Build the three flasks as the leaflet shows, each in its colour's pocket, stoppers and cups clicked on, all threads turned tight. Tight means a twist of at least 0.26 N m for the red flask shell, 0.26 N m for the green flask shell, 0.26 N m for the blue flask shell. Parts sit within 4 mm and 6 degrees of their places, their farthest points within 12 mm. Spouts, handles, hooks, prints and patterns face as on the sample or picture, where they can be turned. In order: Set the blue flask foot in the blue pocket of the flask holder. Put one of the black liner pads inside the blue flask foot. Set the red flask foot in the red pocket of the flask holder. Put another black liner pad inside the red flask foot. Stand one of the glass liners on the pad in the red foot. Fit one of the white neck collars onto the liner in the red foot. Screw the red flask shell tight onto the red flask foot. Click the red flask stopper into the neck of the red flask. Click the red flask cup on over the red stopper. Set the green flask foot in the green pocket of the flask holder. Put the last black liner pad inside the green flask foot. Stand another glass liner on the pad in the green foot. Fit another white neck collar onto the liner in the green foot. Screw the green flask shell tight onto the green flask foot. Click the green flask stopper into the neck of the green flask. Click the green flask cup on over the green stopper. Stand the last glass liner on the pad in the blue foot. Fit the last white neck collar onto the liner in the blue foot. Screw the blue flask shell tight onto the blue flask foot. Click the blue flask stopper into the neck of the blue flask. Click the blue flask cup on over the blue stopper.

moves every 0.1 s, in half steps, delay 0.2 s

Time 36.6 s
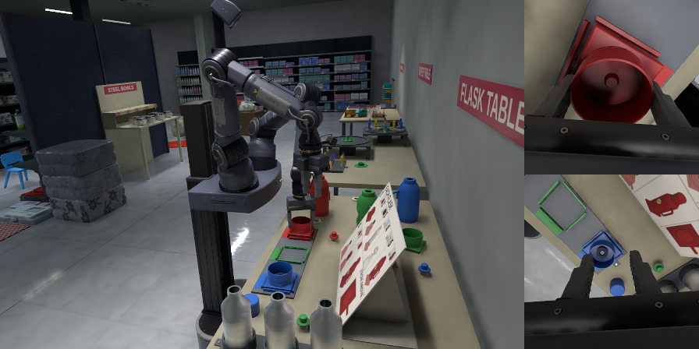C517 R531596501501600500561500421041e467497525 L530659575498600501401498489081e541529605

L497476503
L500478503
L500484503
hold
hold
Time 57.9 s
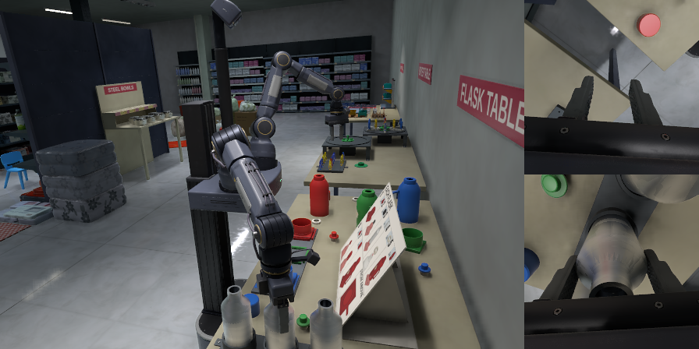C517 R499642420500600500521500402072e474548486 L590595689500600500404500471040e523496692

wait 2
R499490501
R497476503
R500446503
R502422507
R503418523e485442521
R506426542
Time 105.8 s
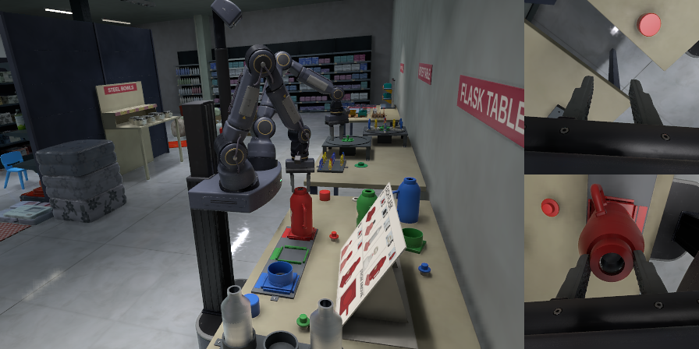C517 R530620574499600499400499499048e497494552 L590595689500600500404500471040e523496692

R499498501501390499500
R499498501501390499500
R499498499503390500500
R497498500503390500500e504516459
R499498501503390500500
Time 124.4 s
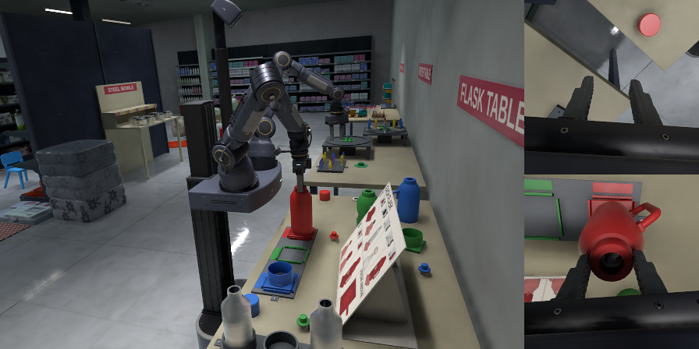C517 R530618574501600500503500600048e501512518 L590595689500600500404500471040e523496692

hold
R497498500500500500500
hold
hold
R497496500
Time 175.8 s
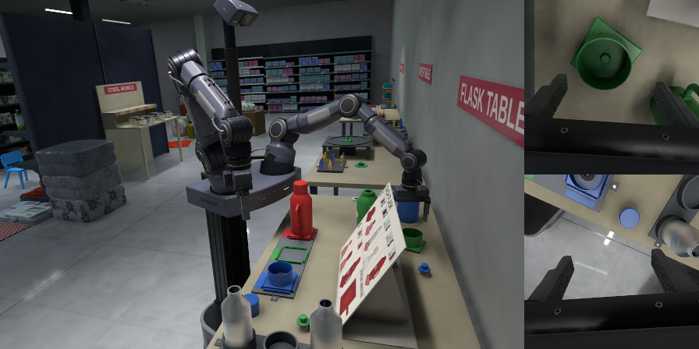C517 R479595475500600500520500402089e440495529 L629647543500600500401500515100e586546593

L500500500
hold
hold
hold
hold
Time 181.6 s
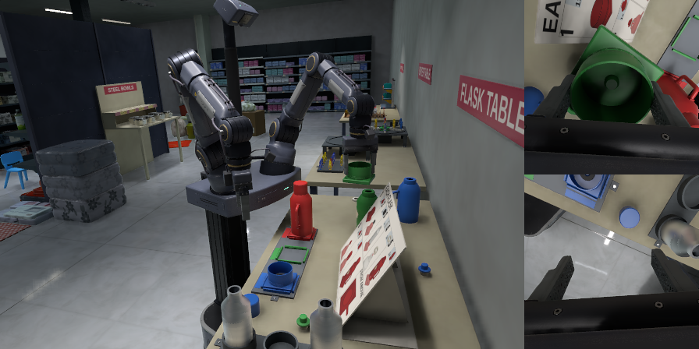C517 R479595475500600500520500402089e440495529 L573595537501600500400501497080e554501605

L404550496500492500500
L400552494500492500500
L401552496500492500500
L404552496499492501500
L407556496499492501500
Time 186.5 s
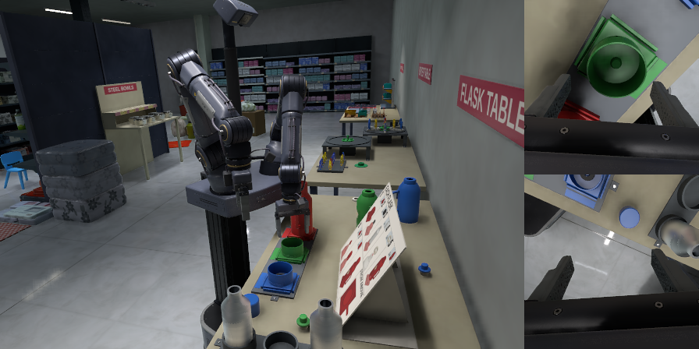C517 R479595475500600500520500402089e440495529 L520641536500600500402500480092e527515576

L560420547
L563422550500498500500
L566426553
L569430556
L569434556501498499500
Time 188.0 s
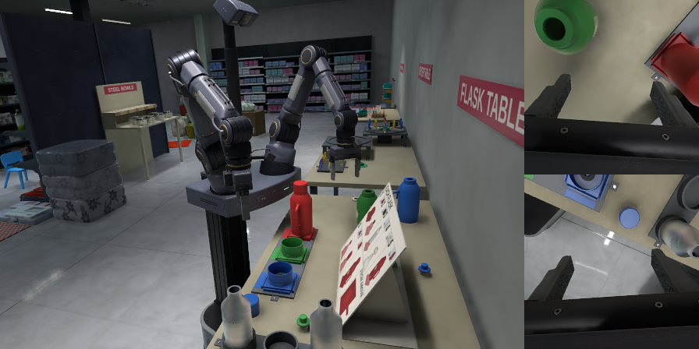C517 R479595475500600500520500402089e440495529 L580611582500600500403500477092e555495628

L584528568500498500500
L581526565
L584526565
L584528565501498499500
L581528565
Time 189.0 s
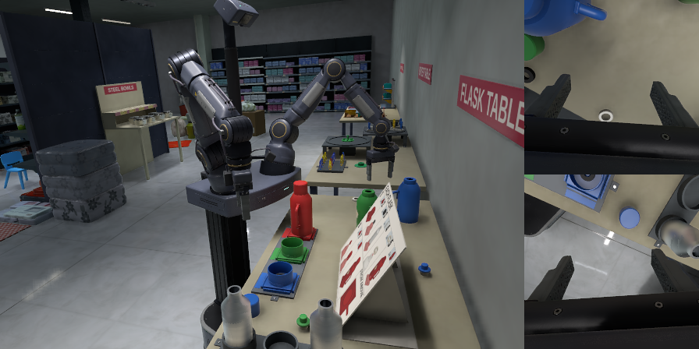C517 R479595475500600500520500402089e440495529 L626628617500600500403500474092e578510636

L579542563
L579544563
L577544561500498497500
L577544561
L574546561499498499500
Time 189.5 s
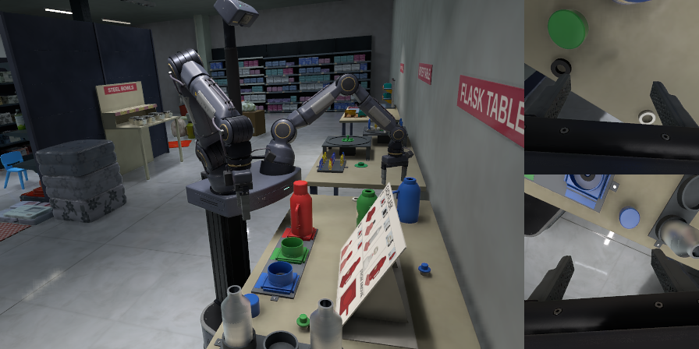C517 R479595475500600500520500402089e440495529 L648640634499600500404499473092e592527642

L567550554
L553550543
L533534526
L516518513
L506506503
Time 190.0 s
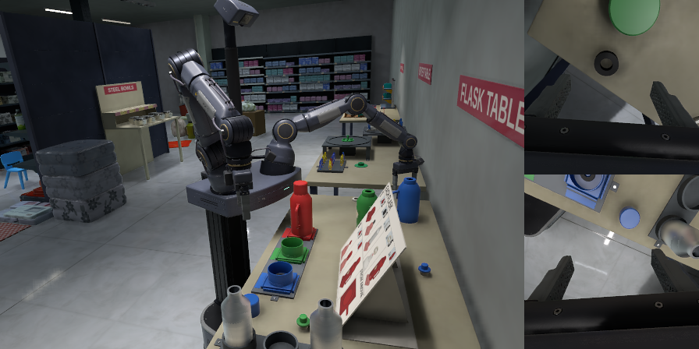C517 R480595475500600500520500402089e440495529 L664652647499600499404499473092e601549647

hold
hold
hold
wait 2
L497496497
hold
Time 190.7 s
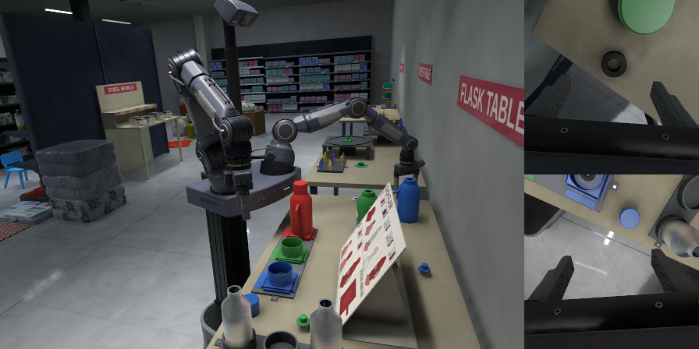C517 R479595475500600500520500402089e440495529 L665653647500600500404500473092e601550647

hold
hold
L497524497500498500463
L496548496
L496560496
L497552497
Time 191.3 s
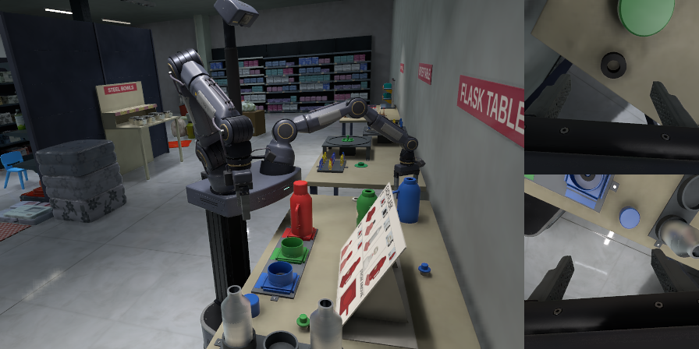C517 R479595475500600500520500402089e440495529 L665657646500600500404500472092e602554646

L497540497
L497524500
L497510500
hold
hold
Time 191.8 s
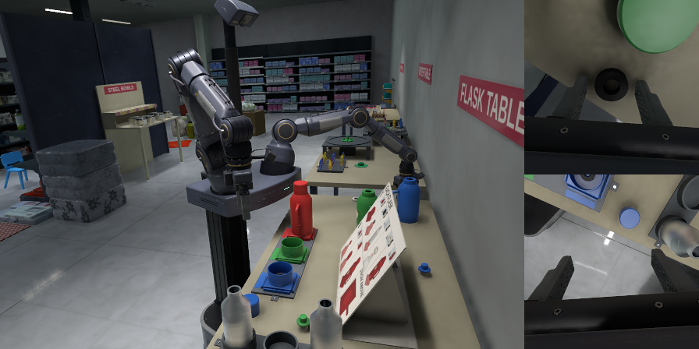C517 R480595475500600500520500402089e440495529 L665668646500600500404500472055e603561646

L497498500501500499476
hold
hold
hold
hold
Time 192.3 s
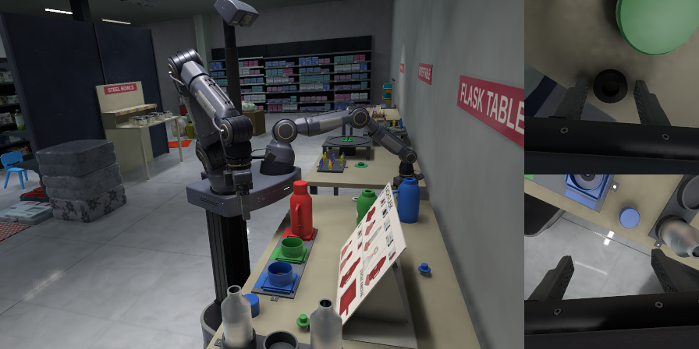C517 R479595475500600500520500402089e440495529 L665668646500600500404500472038e603561646

L499498501500500500494
hold
hold
L499498499500500500490
hold
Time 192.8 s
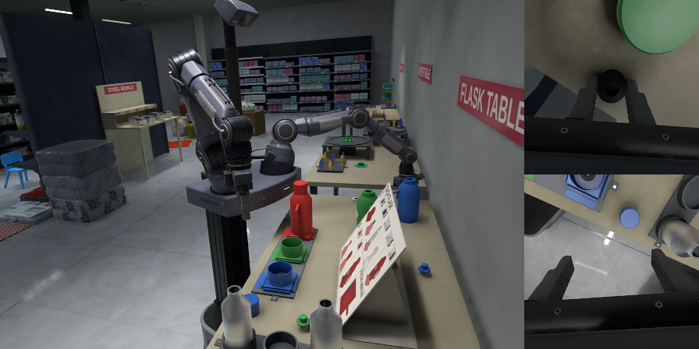C517 R479595475500600500520500402089e440495529 L665668646500600500404500472031e603561646

hold
L499498501500500500504
hold
hold
hold
hold
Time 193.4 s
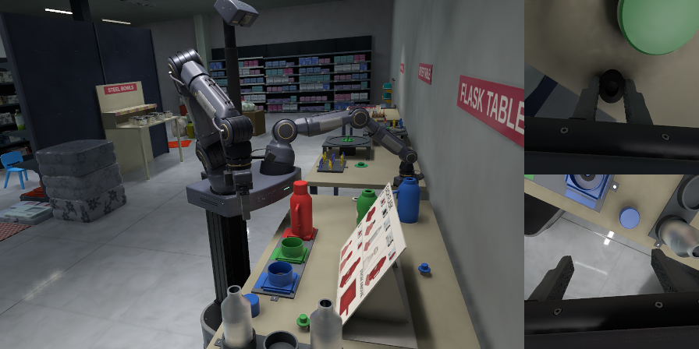C517 R479595475500600500520500402089e440495529 L665668646500600500404500472031e603561646

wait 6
L497492500
L491482497
L477464486
L461448471
L443444455
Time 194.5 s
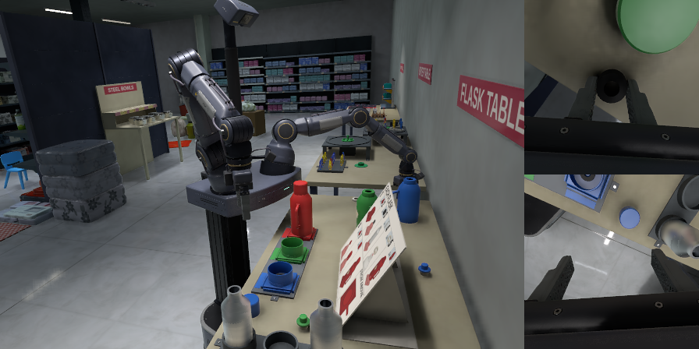C517 R480595475500600500520500402089e440495529 L664666645500600500404500472033e603556645

L427448446
L420454442
L417456439
L417458439
L417460439
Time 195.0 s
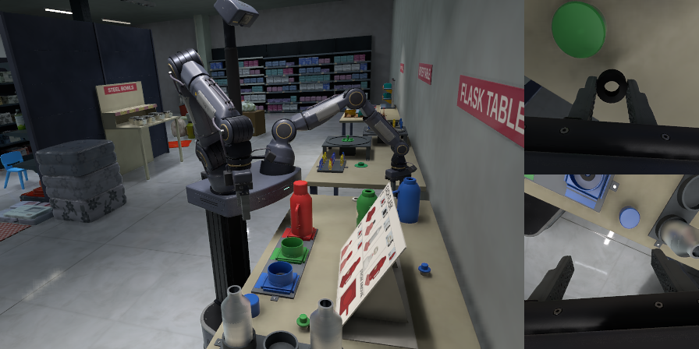C517 R479595475500600500520500402089e440495529 L646653632501600500404501472033e595533639

L419460440
L419460440
L419460440
L417460439
L419460440
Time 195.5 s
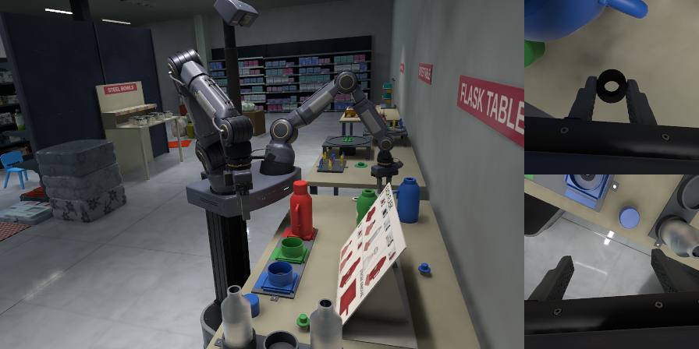C517 R479595475500600500520500402089e440495529 L624642615501600500404501471033e584516630

L419460440
L417460439
L419462440
L419464440
L419468440
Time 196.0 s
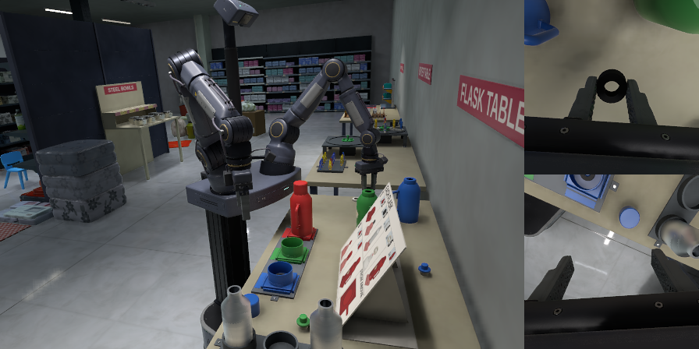C517 R479595475500600500520500402089e440495529 L602631598500600500404500471033e569504622

L416482437
L416496437e455490448
L414508436500500500500e458498437
L414516436
L413522437
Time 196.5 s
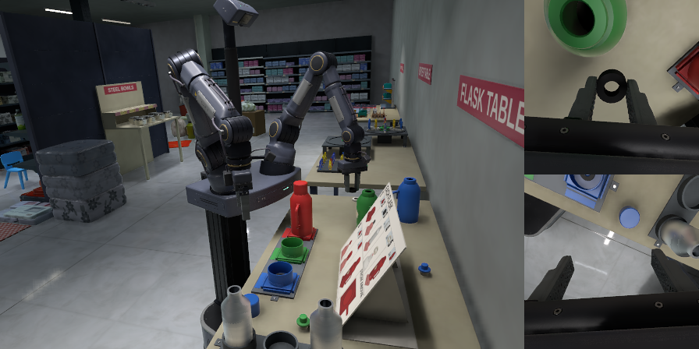C517 R479595475500600500520500402089e440495529 L579627581500600500404500471033e556500611

L414524439
L416524437
L414524436
L417522439
L416522437
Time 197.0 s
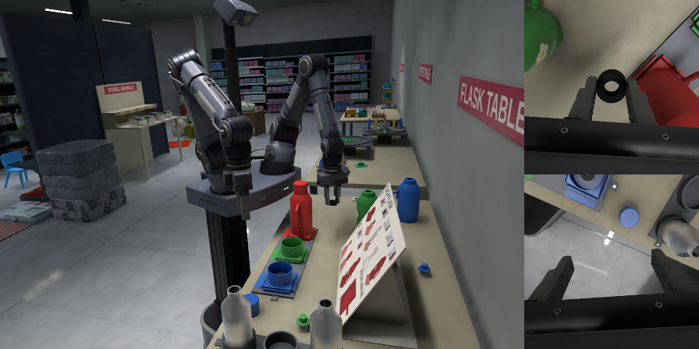C517 R479595475500600500520500402089e440495529 L556633563501600501404501471033e544504592

L417524439
L416526440
L417530439
L420534442
L429536447
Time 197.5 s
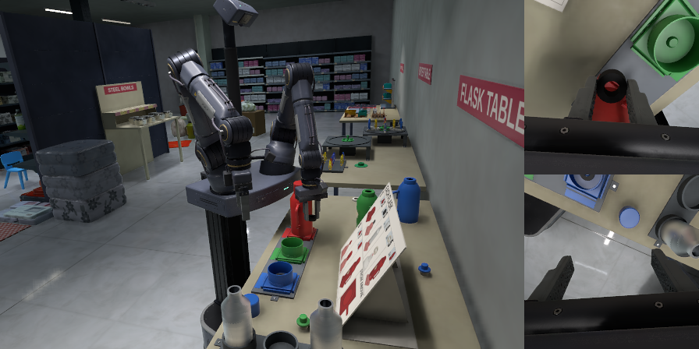C517 R479595475500600500520500402089e440495529 L533640546500600501404501471033e527512578

L439536454
L457526469
L479512488
L491502497
hold
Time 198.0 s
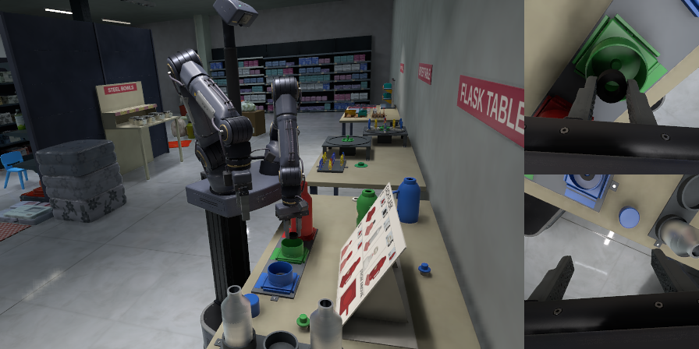C517 R479595475500600500520500402089e440495529 L517649533500600500404501471033e517521570

L501498501
hold
hold
hold
hold
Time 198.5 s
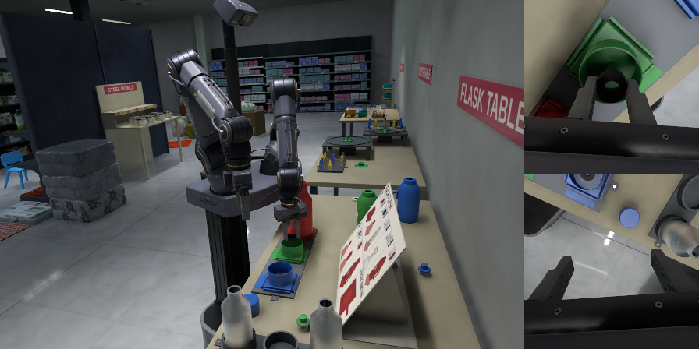C517 R479595475500600500520500402089e440495529 L517649533500600500404500471033e517521570

L501498504
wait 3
L500498503503500497500
L501498504506500494500
L501498504507500493500
L500500503506500491500
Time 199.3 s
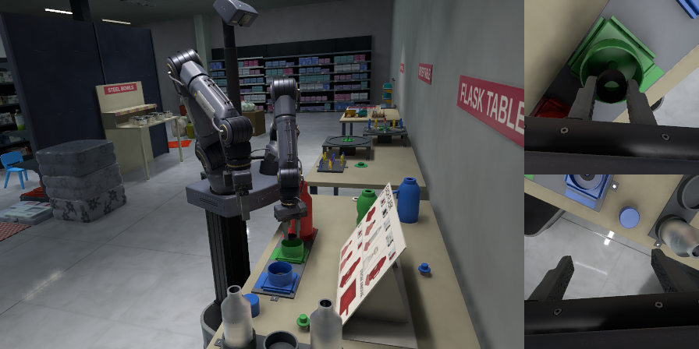C517 R479595475500600500520500402089e440495529 L517649533502600502404502471033e516522570

L499512504
L499526504
L503536503
L501538501
L499532501
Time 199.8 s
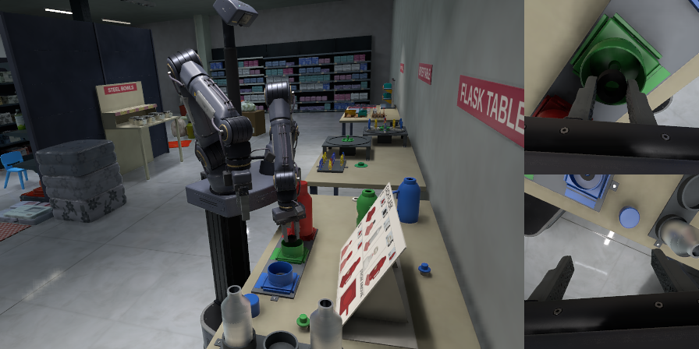C517 R479595475500600500520500402089e440495529 L517653534506600505404507472033e512526567

L497526503
L500522503
L500516503
L500514503
L500512503
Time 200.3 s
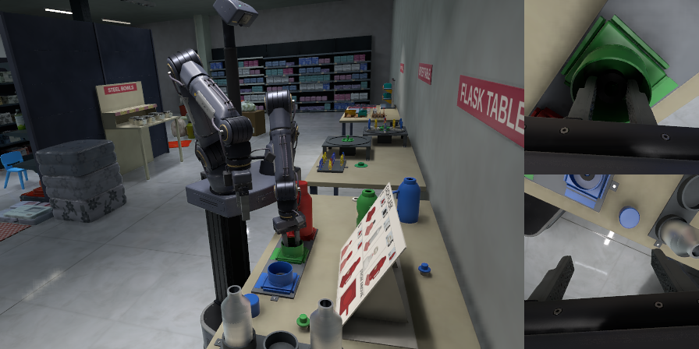C517 R479595475500600500520500402089e440495529 L517661534506600505404507472033e512532564

hold
hold
L500502503501500501490
L500500503501500501497
L500500503500500500500
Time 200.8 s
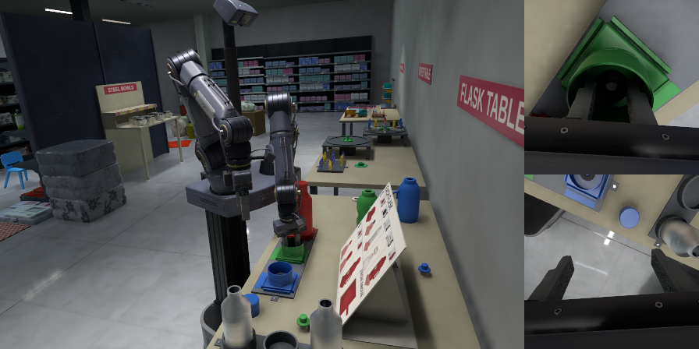C517 R479595475500600500520500402089e440495529 L517663534506600505404507472034e512533563

hold
L500500503500500500507
hold
hold
hold
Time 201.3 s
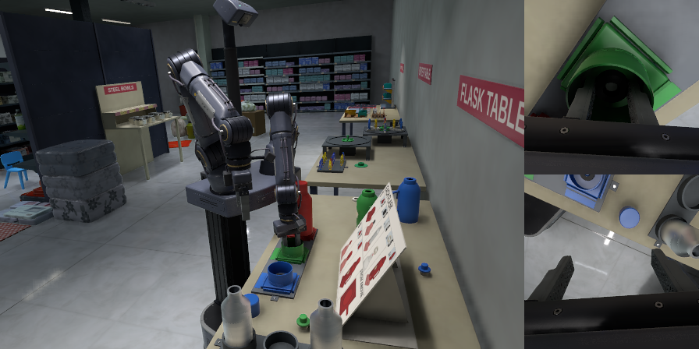C517 R479595475500600500520500402089e440495529 L517663534505600505404507472035e513533563

L500500503499500499510
L500500503499500499505
L499500501500500500497
hold
hold
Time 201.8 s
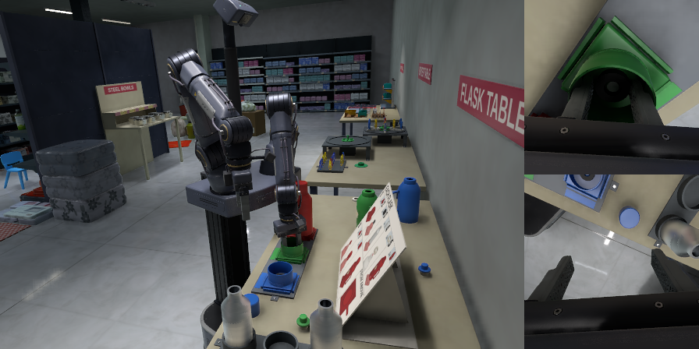C517 R479595475500600500520500402089e440495529 L517663534506600505404507472041e512533563

hold
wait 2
R500500497500502500500 L500490503
R498502487500504500500 L500476503500500500503
R494510463500508500500 L500446503500500500503
R492518442500512500500 L503420503499500499503
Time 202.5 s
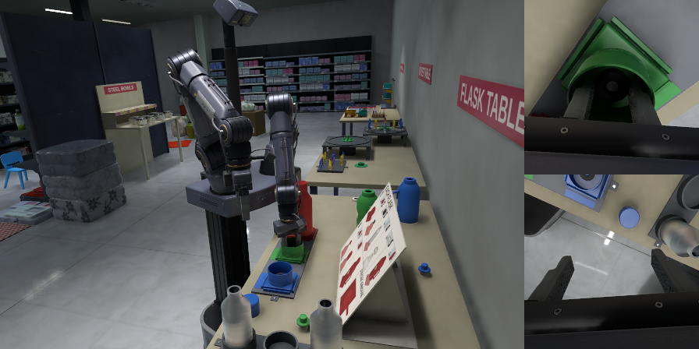C517 R479596474500600500519500402089e441495528 L517662534505600505404507472038e512532564

R491524424500516500500 L514406511500502500503
R490530415499520499500 L531412525500506500500
R489538411497520500500 L554422539499510501500
R489542414499520501500 L570436551499512501500
R489546417499520501500 L577442558499512501500
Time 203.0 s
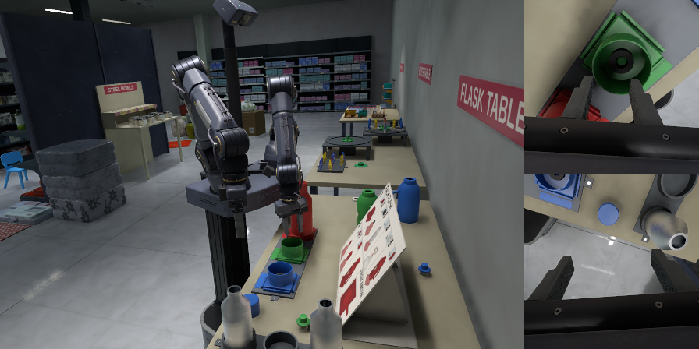C517 R477602455500600500505500400089e448504513 L522641537506600504404506474041e518513576

R490550418499518499500 L579442560499514501500
R489546428499516499500 L580444561500514503500
R491540441497514500500 L580444561501514501500e550460574
R495526462497508500500 L580444561500514500500
R498512484499504499500 L576446560499514501500
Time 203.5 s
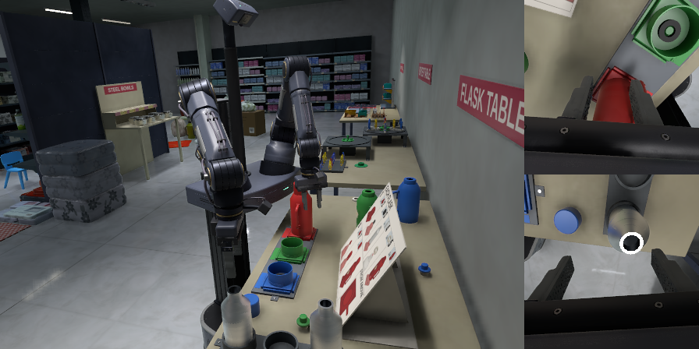C517 R474615433500600501488501401089e453520498 L543625552504600503401504487041e535500596

R499502496 L579444560499512501500
L579444560499512501500
L579446560501514501500
L579450560501514501500
L581452560499514501500
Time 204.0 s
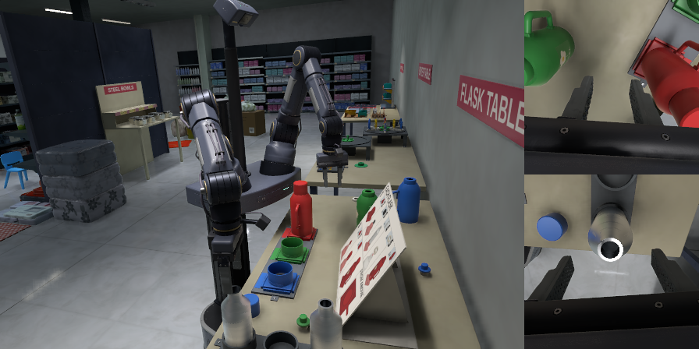C517 R473618429500600500485500401089e454523496 L565610568502600501400502500041e546493620

L583454561499514501500
L579460560500512500500
L567466551500512500500
L546476536501508501500
L524488521501504501500
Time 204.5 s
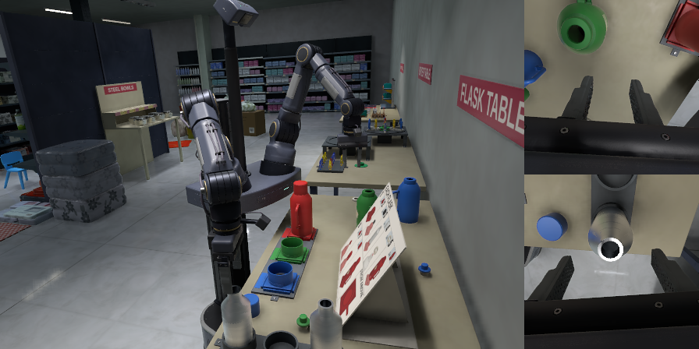C517 R473618429500600500485500401089e454523496 L586598584501600500401501512041e550492636

L509496508500502500500
hold
hold
hold
hold
